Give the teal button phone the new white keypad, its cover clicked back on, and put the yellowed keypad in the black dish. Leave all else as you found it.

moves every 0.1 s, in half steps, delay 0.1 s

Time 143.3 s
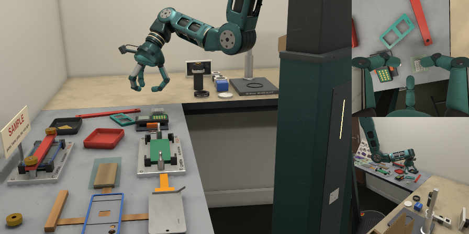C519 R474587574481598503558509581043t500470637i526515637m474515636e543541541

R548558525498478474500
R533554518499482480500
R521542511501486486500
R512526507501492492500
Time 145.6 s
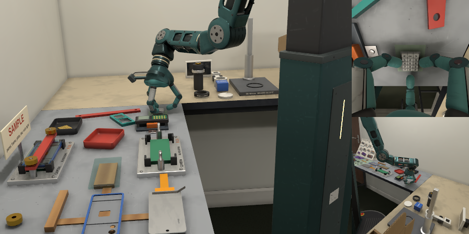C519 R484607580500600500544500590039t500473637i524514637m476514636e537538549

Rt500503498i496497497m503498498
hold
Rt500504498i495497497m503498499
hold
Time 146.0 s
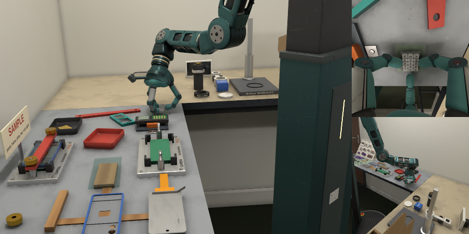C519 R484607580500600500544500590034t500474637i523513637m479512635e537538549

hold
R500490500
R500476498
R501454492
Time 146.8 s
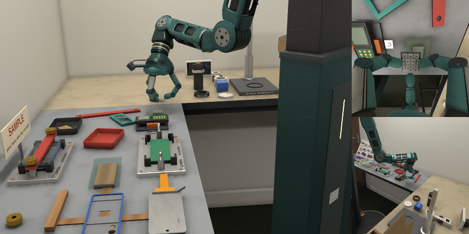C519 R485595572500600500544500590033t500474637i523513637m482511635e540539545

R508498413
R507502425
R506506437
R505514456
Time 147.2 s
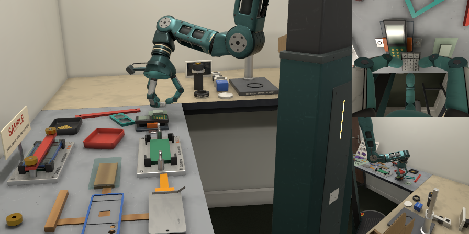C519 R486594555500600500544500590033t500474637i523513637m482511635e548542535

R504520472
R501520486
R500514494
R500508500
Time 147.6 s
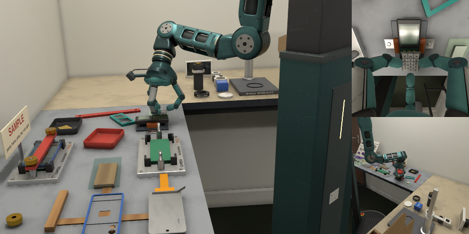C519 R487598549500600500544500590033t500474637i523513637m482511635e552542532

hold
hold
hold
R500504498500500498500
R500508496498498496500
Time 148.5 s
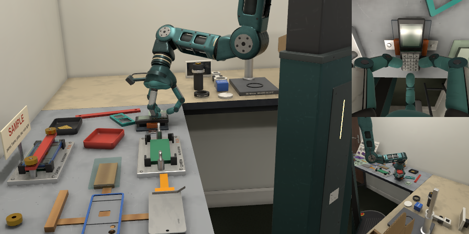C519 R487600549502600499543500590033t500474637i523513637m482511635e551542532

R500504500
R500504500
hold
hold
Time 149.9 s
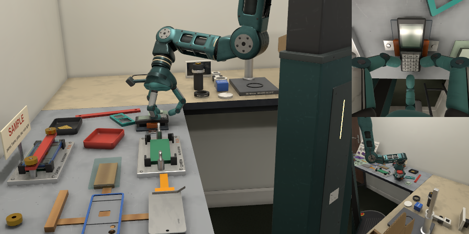C519 R487601549502600499543500590041t500470637i526515637m477513635e551542532

hold
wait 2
R500496500
R500482500e500484500
R500466500e500466500
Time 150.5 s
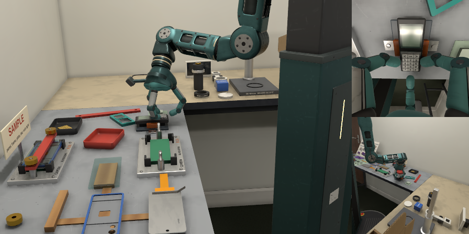C519 R487601549502600499543500590043t500470637i526515637m475515637e551542532

R500454500e500456500
R500450500e500456500
R500452500e500456500
R500454500e500456500
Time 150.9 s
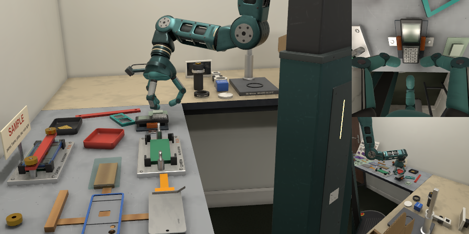C519 R487592549502600499543500590043t500470637i526515637m475515637e551534532

R500462500e500456500
R500476500e500462500
hold
hold
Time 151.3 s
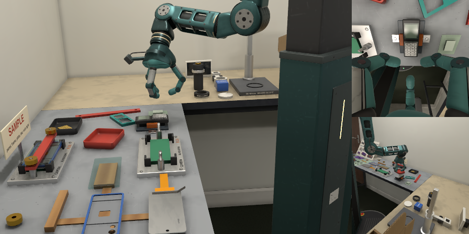C519 R487584549502600499543500590043t500470637i526515637m475515637e551525532

hold
hold
hold
Rt500498501i501501501m498501501
Rt500489509i510506509m489506509
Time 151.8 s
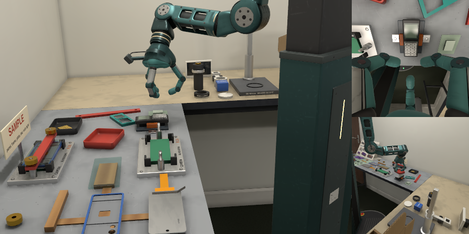C519 R487584549502600499543500590043t500470637i526515637m475515637e551525532

Rt500475515i527515516m473516516
Rt500457514i535520514m464521514
Rt500459507i532518507m468519507
Rt500472500i523513500m477513500
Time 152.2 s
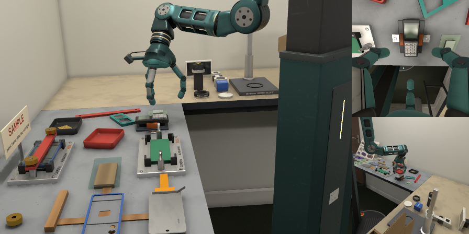C519 R487584549502600499543500590098t500444652i550529652m450529652e551525532

hold
hold
hold
R494500502502502500500t500507500i497499500m503498500
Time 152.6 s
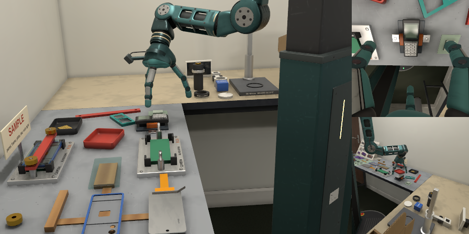C519 R487584549502600499543500590148t500416652i572542653m428542653e551525532

R488500507502502502500t500515500i492496500m508495500
R481500511504500504500t500513500i490494500m510494500
R471500514508500505500t500508500i491495500m510494500
R459502519510502507500t500504500i491495500m510494500
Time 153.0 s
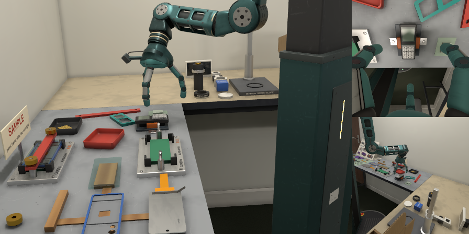C519 R484584551500600502544499590127t500430652i563537653m437536653e550525533

R451502523513502509500t500503500i491495500m510494500
R446500528515502509500t500504500i491495500m510494500
R446502528515502509500t500506500i491495500m510494500
R444502530515502511500t500508500i491495500m510494500
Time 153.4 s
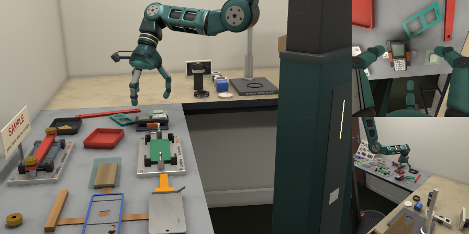C519 R475584555495599510545493589110t500434653i554531653m447530653e544524535

R444502528515502511500t500508500i491495500m510494500
R444504528515504511500t500508500i490494500m510494500
R444506528515504511500t500508500i490494500m504498500
R450514525515502509500t500508500i496498500m504497500
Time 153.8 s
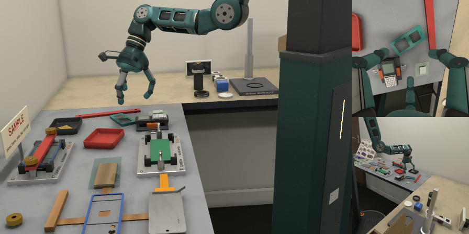C519 R461585562487597522548487586083t500445653i542524653m461523653e538522538

R457524523512502507500t500509500i495497500m503498500
R469530516509500507500t500501500i498499500m502499500
R479534509506500506500t500509498i484491496m514492496
R490530505t500502500i499499500m501499500
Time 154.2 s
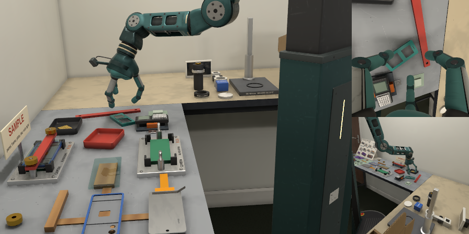C519 R452591567482594530550482585071t500452653i537521653m464521653e531521539

R494524502t500505500
R498516502t500502501
R500512500
hold
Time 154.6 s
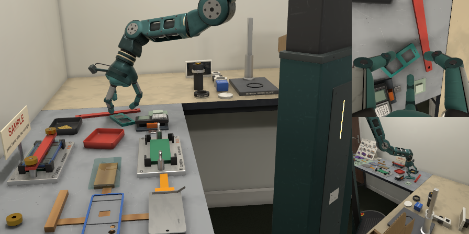C519 R451595568482593531550482585065t500458652i535520653m465520653e529520540

hold
hold
R500516500
R500530500
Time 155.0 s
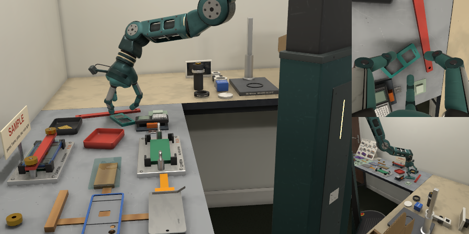C519 R451596567482593531550482585066t500459653i536521653m465520653e529520540

R498532500500500502500
R498526500
R500518498
hold
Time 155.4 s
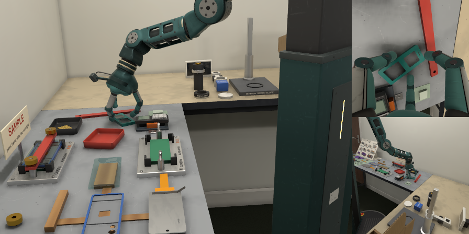C519 R451602567481593531550482585066t500459653i536521653m465520653e526519541

hold
R500500500
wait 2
Rt500503500i497498500m503498500
Rt500509500i492495500m508496500
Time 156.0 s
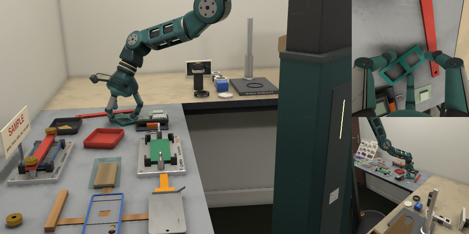C519 R451603567481593531550482585066t500459653i536521653m465520653e526518541

Rt500512500i489494500m510494500
Rt500504499i495497498m505497498
Rt500505498i493496497m508496497
Rt500508498i491495497m510494497
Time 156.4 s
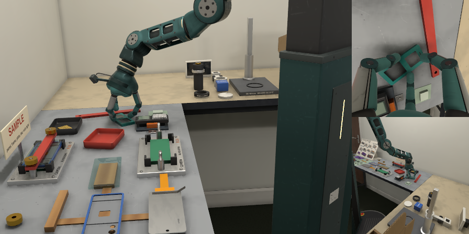C519 R451603567481593531550482585048t500467653i527516653m471517653e526518541

Rt500509498i491495498m510494498
Rt500508498i493496498m510494497
Ri495497498m511494496
Rt500509497i496498498m512493495
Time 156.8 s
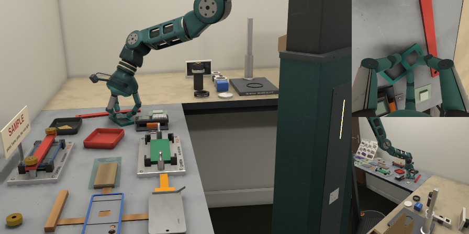C519 R451603567481593531550482585037t500470652i518510649m474515652e526518541

Rt500510497i497498499m513492495
R500500500
R500488502
R500470500
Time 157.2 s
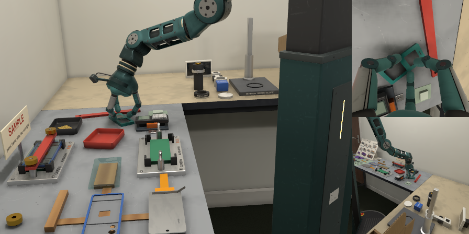C519 R451603567481593531550482585034t500469652i514508648m475515652e526518541

R504444498502494500500
R511430491500486500500
R525446482500472500500t500510497i501501501m511494496
R535474476500460500500
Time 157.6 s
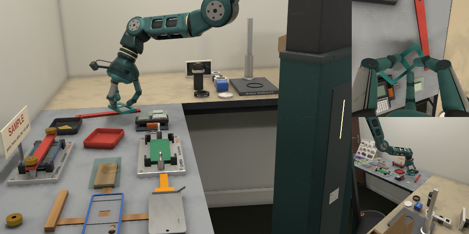C519 R452592566479593530546482587034t500469652i514508648m475515652e531520540

R540494473500452498500t500509497i502501501
R538500473500452498500t500508497m510494496
R538502471500452500500t500507498i502501501m509495497
R538502471500452500500i502501501
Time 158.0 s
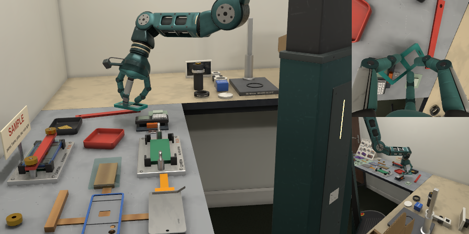C519 R460589560470593521512482598035t500469652i515509649m475515652e538523538

R540502473500452500500
R538500473500452498500
R536500476500456498500t500507498m508495497
R531500478500460500500i501501500
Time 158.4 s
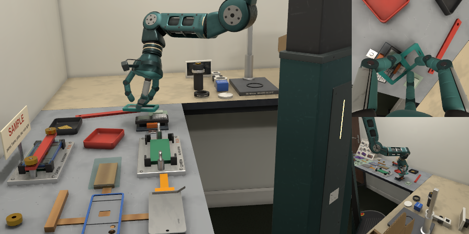C519 R469589554465593509477482595036t500469652i517510650m475515652e543524536

R527502480498466500500t500506498
R523504482500470498500m507496497
R517508487500476498500
R513512491500482498500t500508497i499499499m509495496
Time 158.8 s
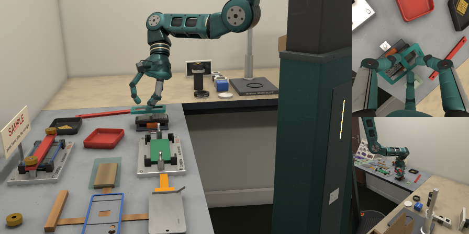C519 R474590549464593500454482587037t500469652i518510650m475515652e545524535

R508512495500490500500i498499499m510494496
R504510498500496500500t500509497i498499499
R502508500t500510497i497498499m512493495
Ri497498499m513493495
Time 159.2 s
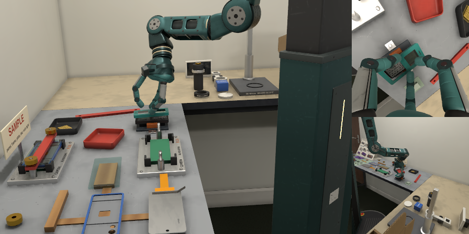C519 R476592548464593497448483583036t500469652i516509649m475515652e545524535

hold
Ri499500499m512493495
Rt500509497i502501501m510494496
R500506502500500502500t500508497i503502501m509495496
R502512504498502506500
R504516504
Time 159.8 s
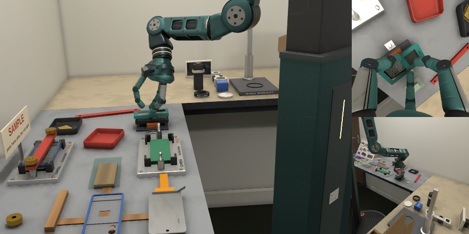C519 R476593548464593497448482584035t500469652i515509648m475515652e545524535

R502516502500502502500t500509497i499499500m511494496
R500510500t500511497i497498499m513493495
R500506500
hold
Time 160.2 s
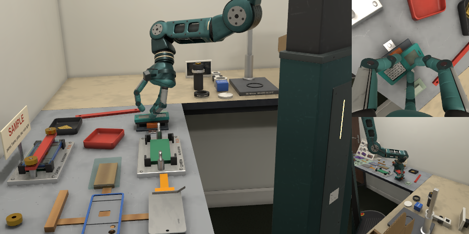C519 R476596549462592497450481584035t500469652i515509649m475515652e546524535

Rt500510497m512493496
Rt500508497i502501501m510494496
Rt500507498i504502502m509495497
Rt500505498i505503502m507496497
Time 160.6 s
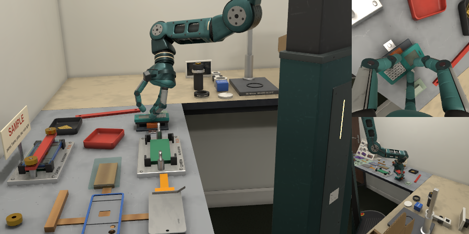C519 R476596549461592497450481584034t500470652i514508648m475515652e546524535

R500506500i505503501m506497497
R500510500i503502501m506497498
R500514500t500507498i499500499m508495497
R500518500500500500500t500510497i494497497m513493495
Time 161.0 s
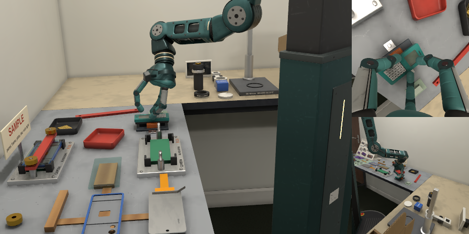C519 R476596549461592497450481584038t500469652i519511650m474515652e546524535

R500522500i493496497
R500524500t500511497i495497498
R500526500
hold
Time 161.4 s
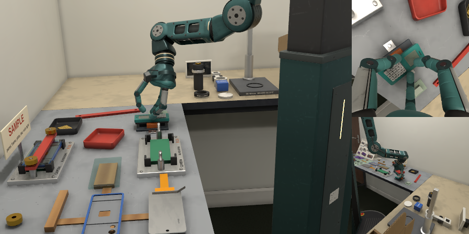C519 R476597549461592497449482584034t500470652i514508648m474515651e545524535

R500522502
R500516502
R500510500
R500504500
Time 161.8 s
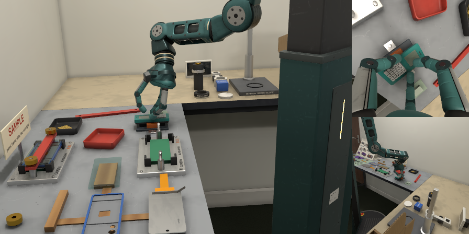C519 R476597549461592496449482584033t500470652i513507647m474515651e545524535

R500500500
R500496500
hold
R500496500i501500501
Rt500510497i501501501
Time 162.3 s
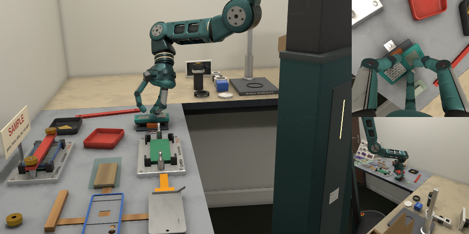C519 R476596549462592497449482584033t500470652i513508647m474515652e546524535

Rt500509497i502501501m512493496
R500496502t500508497i502501501m511494496
Rt500507497i503502501m509495496
Rt500507498i503502502m508495497
Rt500503499i506504502m504497498
Rt500497500i512507503m497502500
Rt500492500i516509503m492505500
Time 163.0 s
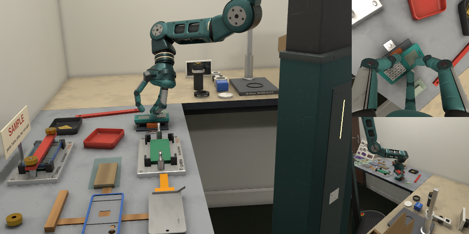C519 R476596549461592497450481584037t500469652i518510650m475515652e546524535

Rt500492500m491505501
hold
hold
hold
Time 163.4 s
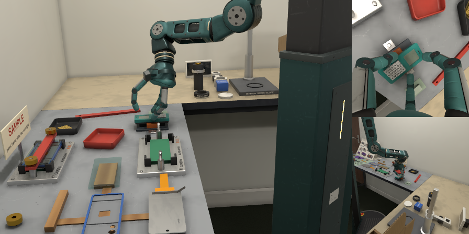C519 R476596549461592497450481584059t500461652i532519653m467519653e546524535

hold
hold
R500488500t500495500i505503500m495503500
R502474498500502500500t500490500i510506500m490505500
R508456497500510500500t500490500
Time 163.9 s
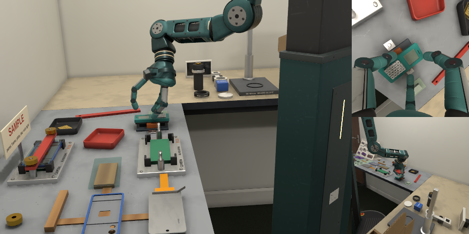C519 R476594549461592497450481584066t500458652i535520653m464521653e546524535

R516444495500518498500
R522442493500524498500
R526448492502528498500
R522458493500526498500
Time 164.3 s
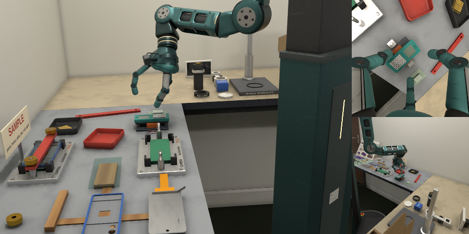C519 R480583548462593503462482591083t500450652i543525653m457525653e552525532

R518466493500522498500
R510478497500514498500
R506488498500508498500
R502494500500504500500
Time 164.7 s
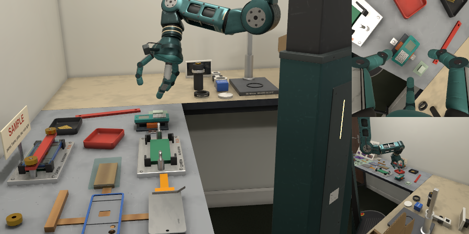C519 R483576547465593508475482595083t500450652i543525653m457525653e557525529

hold
hold
hold
hold
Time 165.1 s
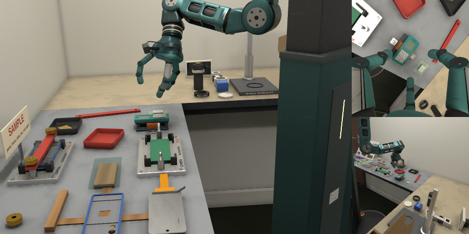C519 R483576547465593509476482595083t500450652i543525653m457525653e558525528

hold
hold
hold
hold
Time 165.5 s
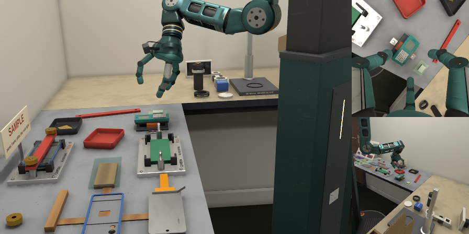C519 R483576547465593509476482595083t500450652i543525653m457525653e558525528

hold
hold
hold
hold
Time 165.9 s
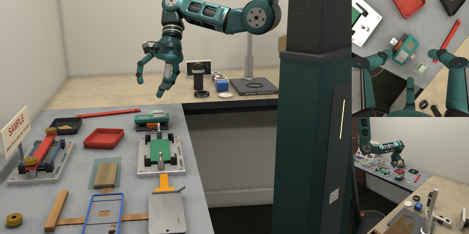C519 R483576547465593509476482595083t500450652i543525653m457525653e558525528

done
